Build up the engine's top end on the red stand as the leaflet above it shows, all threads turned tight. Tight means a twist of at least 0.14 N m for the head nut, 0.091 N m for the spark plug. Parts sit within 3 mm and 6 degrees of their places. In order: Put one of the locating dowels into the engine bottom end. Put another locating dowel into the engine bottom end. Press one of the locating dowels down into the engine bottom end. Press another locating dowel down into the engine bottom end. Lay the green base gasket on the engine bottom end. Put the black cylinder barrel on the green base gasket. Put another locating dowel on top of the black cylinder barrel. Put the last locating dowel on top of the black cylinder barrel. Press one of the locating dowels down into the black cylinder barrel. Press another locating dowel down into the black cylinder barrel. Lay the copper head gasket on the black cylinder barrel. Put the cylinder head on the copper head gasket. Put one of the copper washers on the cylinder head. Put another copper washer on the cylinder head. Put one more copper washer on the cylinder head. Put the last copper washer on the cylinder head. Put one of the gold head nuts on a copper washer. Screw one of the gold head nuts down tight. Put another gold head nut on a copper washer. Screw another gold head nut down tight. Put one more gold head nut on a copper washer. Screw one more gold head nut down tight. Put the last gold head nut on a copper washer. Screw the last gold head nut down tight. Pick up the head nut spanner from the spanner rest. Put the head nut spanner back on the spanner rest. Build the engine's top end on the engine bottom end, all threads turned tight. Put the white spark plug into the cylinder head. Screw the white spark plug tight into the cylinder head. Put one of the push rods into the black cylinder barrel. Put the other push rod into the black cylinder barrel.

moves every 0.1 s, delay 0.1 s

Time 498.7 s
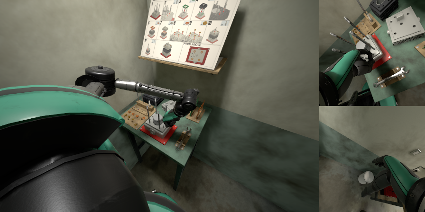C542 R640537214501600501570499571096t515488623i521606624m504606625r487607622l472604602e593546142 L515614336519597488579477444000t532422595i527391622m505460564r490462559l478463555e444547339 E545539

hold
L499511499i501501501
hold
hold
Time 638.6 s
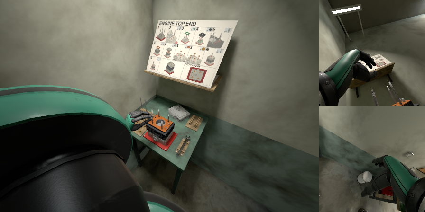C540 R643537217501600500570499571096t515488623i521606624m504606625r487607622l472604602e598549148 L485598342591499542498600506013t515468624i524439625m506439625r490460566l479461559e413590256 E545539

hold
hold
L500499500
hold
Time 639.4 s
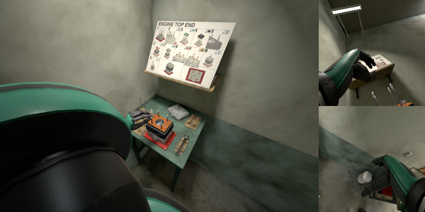C542 R643538219501600500570499572096t515488623i521606624m504606625r487607622l472604602e599551151 L484599342590499543498600505013t515468624i524439625m506439625r490460566l479461559e413590257 E544541

hold
hold
hold
hold
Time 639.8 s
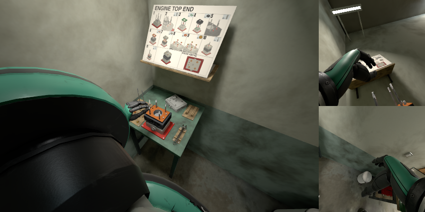C545 R644537223501600500568499573096t515488623i521606624m504606625r487607622l472604602e601550154 L482597343589499545498600505013t515468624i524439625m506439625r490460566l479461559e412588256 E543545

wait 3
L502499502
L506498506499500500500
L514497513497500501500e499501511
L523496520494500503500e498501518
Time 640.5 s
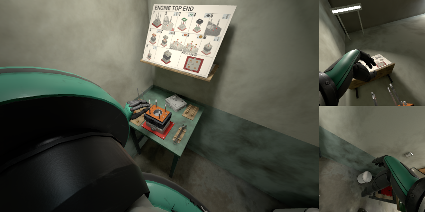C545 R644537223501600500568499573096t515488623i521606624m504606625r487607622l472604602e601550154 L483597344589500545498600505013t515468624i524439625m506439625r490460566l479461559e412589257 E543545

L531494526492501504500e498502525
L538494529490501506500e499502530
L544493531489501508500e499500535
L548493531488501510500e500498539
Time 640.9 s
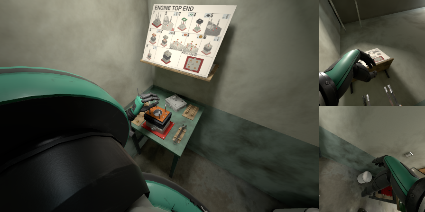C545 R644537223501600500568499573096t515488623i521606624m504606625r487607622l472604602e601550154 L497596355590511543491599493013t515468624i524439625m506439625r490460566l479461559e412589266 E543545

L550494529487501512500e500495542
L550496526487500515500e500492544
L547498522487499518500e501488544
L541501518488498520500e501485542
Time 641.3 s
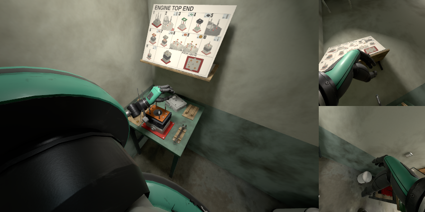C545 R644537223501600500568499573096t515488623i521606624m504606625r487607622l472604602e601550154 L517595366586534538474594476013t515468624i524439625m506439625r490460566l479461559e412588284 E543545

L534503514489497521500e502481540
L526506511491496521500
L517507509492495521500
L509508508493495520500
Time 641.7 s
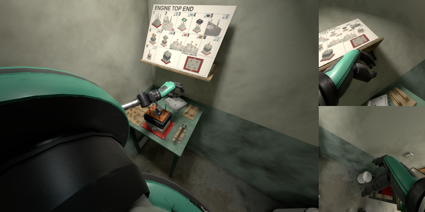C545 R644537223501600500568499573096t515488623i521606624m504606625r487607622l472604602e601550154 L529598372571562534450578462013t515468624i524439625m506439625r490460566l479461559e413581300 E543545

L503507507495495518500
L499506505497495516500e501484518
L497504504498495513500
L497503503498497509500
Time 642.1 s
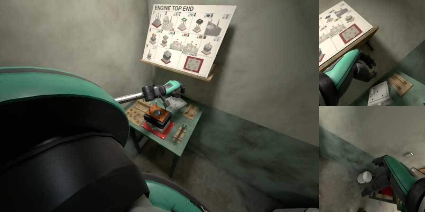C545 R644537223501600500568499573096t515488623i521606624m504606625r487607622l472604602e601550154 L530602374551579534436561453013t515468624i524439625m506439625r490460566l479461559e413572310 E543545

L498501502499498504500
hold
hold
hold
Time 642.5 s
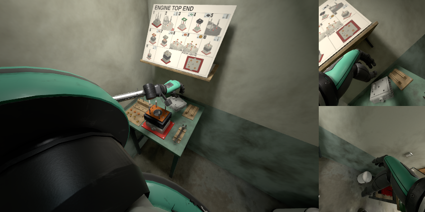C545 R644537223501600500568499573096t515488623i521606624m504606625r487607622l472604602e601550154 L529602375546582534434557451013t515468624i524439625m506439625r490460566l479461559e414570313 E543545

Lt500502501i500497502m500501499
Lt499513502i499484503m499510490
Lt499529502i496469502m499518472
Lt500537499i493464498m500513461
Lt501531496i493474495m501506466
hold
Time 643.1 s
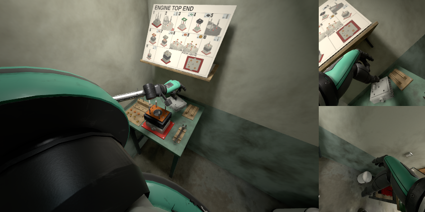C545 R644537223501600500568499573096t515488623i521606624m504606625r487607622l472604602e601550154 L529602375546582534434557451048t514495627i520407628m505457596r490460566l479461559e414571312 E543545

Lt500507498i498494498m500501493
Lm500499496
Lm500499497
hold
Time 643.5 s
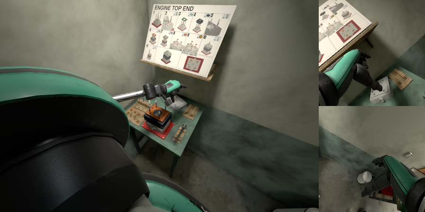C545 R644537223501600500568499573096t515488623i521606624m504606625r487607622l472604602e601550154 L529602375546582534434557451071t515512623i515395624m506457576r490460566l479461559e414571312 E543545

Lt500495501i500501500
L501505499501499502500t500489502i499506502
L503513499502496503500t500484501i500511501
L506525499503492505500t500487500i500515501
L509536499504489506500t500490500i500511500
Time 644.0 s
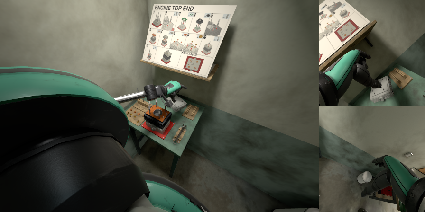C545 R644537223501600500568499573096t515488623i521606624m504606625r487607622l472604602e601550154 L529605375543583536434556450057t515501625i515401626m506457575r490460566l479461559e415574311 E543545

L512541500504486508500t500490500i500510500
L513543502503484509500t500493500i500512500
L514539503501484509500t500495500i500510500e545536476
L513536504499484508500t500497500i500504500e544527482
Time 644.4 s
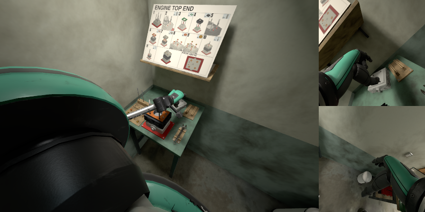C545 R644537223501600500568499573096t515488623i521606624m504606625r487607622l472604602e601550154 L533621376527584547438552441036t515488625i515418626m506457575r490460566l479461559e429593301 E543545

L512530507498484507500i500502500
L512527510496485508500t500497500
L511520515494488509500t500499500i500503500
L509515521493491511500t501489499i501513498m500500498r500500499l500500499
